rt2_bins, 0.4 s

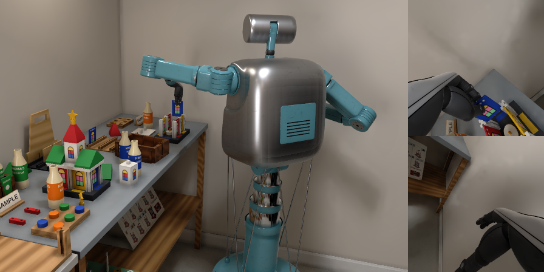R 249 -350 0, -9 0 -100, 100 0 -9, 96, tips 15 -12 123, 21 106 124, 4 106 125. L 583 166 167, 1 -2 -100, -72 70 -2, 0, tips 15 -38 124, 22 -53 125, 4 -53 125. Base. Camera -1279 1075 664, 82 -48 -31, -49 -87 4

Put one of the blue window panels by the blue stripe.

0 128 128 128 128 128 128 0 128 128 128 128 128 128 128 128 128 127 129 100 129 125 128 255 128 128 128 128 128 128 128 128 128 128 128 128
